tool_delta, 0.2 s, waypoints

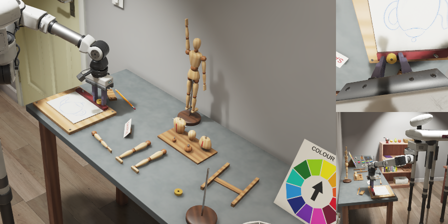R -219 1008 1626, -1 100 1, -81 -1 59, 36. Base. Camera 1056, 3 54 84, 100 -6 0

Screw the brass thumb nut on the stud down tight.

R500500499500500400500 B500500500
